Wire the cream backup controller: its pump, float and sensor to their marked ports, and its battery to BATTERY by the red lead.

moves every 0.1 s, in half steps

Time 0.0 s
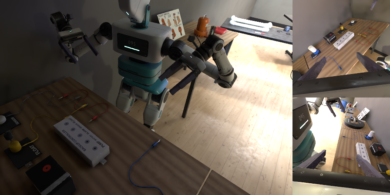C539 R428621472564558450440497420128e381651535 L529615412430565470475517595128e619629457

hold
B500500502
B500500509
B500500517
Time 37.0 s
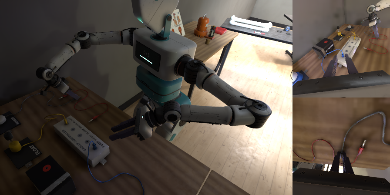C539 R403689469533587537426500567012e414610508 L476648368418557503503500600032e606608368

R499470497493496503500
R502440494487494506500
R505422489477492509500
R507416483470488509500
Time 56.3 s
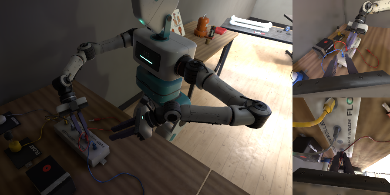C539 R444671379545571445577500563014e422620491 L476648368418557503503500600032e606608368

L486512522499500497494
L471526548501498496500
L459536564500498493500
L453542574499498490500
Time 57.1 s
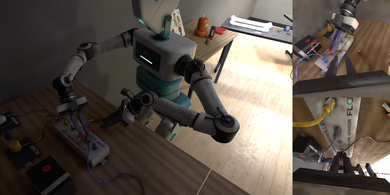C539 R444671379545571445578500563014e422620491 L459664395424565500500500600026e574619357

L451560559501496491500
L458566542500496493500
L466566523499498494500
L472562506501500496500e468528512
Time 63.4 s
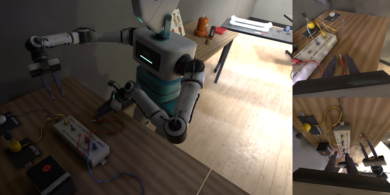C539 R407641412545571445578499563032e413607513 L446679424430571500500500600038e538632364

R472500524 L499522504499502502500
R491500506 L499508502
hold
hold
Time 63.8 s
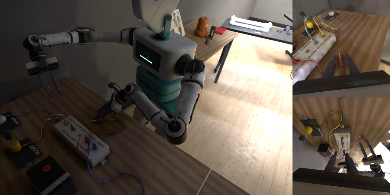C539 R404642414545571446578499563032e413606514 L446681424429571500501501600038e539634365

hold
L508518496503488499494
L513536492503478499500
L511536495500482500500
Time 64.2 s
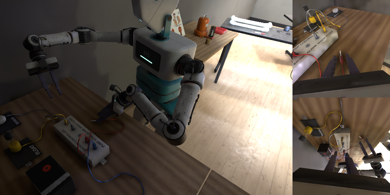C539 R404642414545571446578499563032e413606514 L447686424430571494491499600034e539638366

L504528498499490502500e494514508
L500516500e495504504
Le499504502
hold
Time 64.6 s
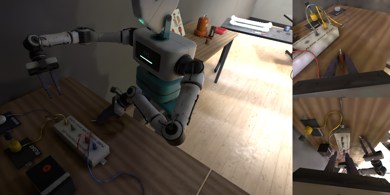C539 R404642414545571446578499563032e413607514 L447689423430571492488500599032e538641367

L500500500500500500468
hold
hold
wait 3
L501474496493506496500
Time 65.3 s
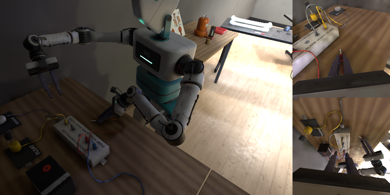C539 R404642414545571446578499563032e413607514 L447688423430570492488499599015e538641367

L500450493486514493500
L499440490482520491500
L497442486478524490500
L495442482476526489500
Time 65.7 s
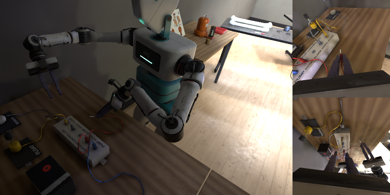C539 R404642414545571446578499563032e413607514 L447676421433574492503514599015e535629364

L494442479476526489500e488430489
L495444475476524489500e492430490
L494446472476524489500
L492448468476526489500
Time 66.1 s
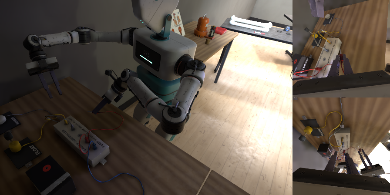C539 R404642414545571446578499563032e413606514 L446664416438578490524531592015e533615362

L490448464476526489500
L489450462476524489500
L488454461476524489500
L486458457476524489500
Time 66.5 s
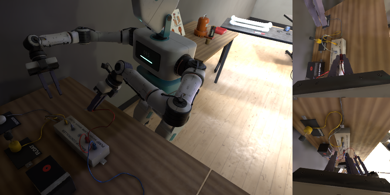C539 R404642414545571446578499563032e413606514 L444653407443581488544543579015e534604361

L485460454475526491500
L485464451475526491500
L484468448476524489500
L484474448476524489500
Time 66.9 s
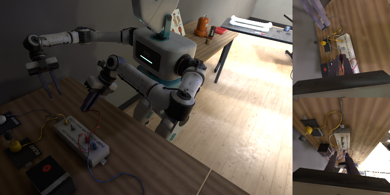C539 R404642414545571446578499563032e413606514 L440644396447583483562552559015e535597362

L481478449475526491500
L482478447475526491500
L482480447476524489500
L482484447473524489500
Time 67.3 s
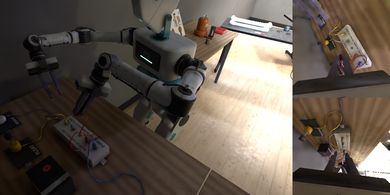C539 R404642414545571446578499563032e413606514 L436640385450584478576555536015e535594362

L482488447473526489500
L481490446476526489500
L480490448476524489500
L480492451475524491500
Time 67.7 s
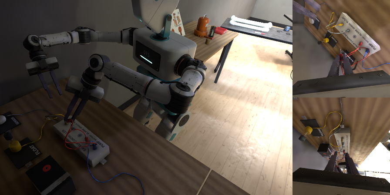C539 R404642414545571446578499563032e413606514 L432637373452583472585552510015e533592364

L482494452475526491500
L483496450475526491500
L481498449475524491500
L482500452476524489500
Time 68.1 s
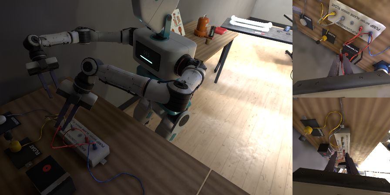C539 R404642414545571446578499563032e413606514 L428637362453581466588544483015e532591364

L481502453476526489500
L482504455475526491500
L482508455475526491500
L483512457476524489500
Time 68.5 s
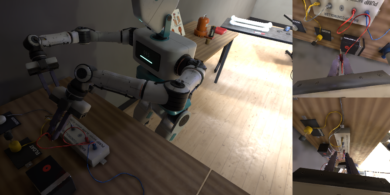C539 R404642414545571446578499563032e413606514 L424638351452578460585531458015e530591365

L483518457476524489500
L484524463475526491500
L486530467475526491500
L487536472475524491500
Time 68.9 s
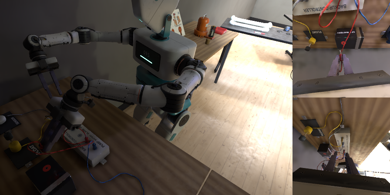C539 R404642414545571446578499563032e413606514 L420643343450575456577514438015e529594365

L489544481478524490500
L493546488483520493500
L497540493489512495500
L498524499493506496500
